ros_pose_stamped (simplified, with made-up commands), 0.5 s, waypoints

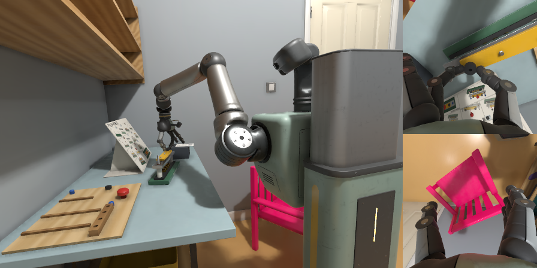R 485 -430 134, 0 0 -100, 0 100 0, 126, tips 0 -75 145, 23 74 147, 0 74 147, -23 74 147. L 543 399 121, 0 0 -100, -65 76 0, 21, tips 0 21 144, 23 -101 131, 0 -18 145, -23 -101 130. Base. Camera -491 492 338, 95 -26 -15, -27 -96 -6
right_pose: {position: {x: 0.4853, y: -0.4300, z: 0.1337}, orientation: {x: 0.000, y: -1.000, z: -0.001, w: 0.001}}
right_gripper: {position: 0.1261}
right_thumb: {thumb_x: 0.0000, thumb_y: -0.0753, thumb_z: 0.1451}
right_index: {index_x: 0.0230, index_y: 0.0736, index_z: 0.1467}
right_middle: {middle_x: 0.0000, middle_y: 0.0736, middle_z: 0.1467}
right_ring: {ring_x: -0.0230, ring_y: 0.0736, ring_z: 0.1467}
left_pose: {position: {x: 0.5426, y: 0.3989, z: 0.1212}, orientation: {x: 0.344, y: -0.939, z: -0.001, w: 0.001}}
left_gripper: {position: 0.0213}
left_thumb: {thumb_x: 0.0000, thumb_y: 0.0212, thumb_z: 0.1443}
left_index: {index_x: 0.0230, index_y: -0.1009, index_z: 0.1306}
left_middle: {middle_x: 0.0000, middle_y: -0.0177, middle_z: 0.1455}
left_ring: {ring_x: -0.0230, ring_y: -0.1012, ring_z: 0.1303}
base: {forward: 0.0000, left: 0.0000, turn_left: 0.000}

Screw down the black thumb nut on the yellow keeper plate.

right_pose: {position: {x: 0.4854, y: -0.4300, z: 0.1337}, orientation: {x: 0.000, y: -1.000, z: -0.001, w: 0.001}}
left_pose: {position: {x: 0.5422, y: 0.3982, z: 0.1215}, orientation: {x: -0.071, y: -0.997, z: -0.001, w: 0.002}}
left_gripper: {position: 0.0047}
left_thumb: {thumb_x: 0.0000, thumb_y: 0.0084, thumb_z: 0.1400}
left_index: {index_x: 0.0230, index_y: -0.0889, index_z: 0.1399}
left_middle: {middle_x: 0.0000, middle_y: 0.0002, middle_z: 0.1383}
left_ring: {ring_x: -0.0230, ring_y: -0.0891, ring_z: 0.1396}
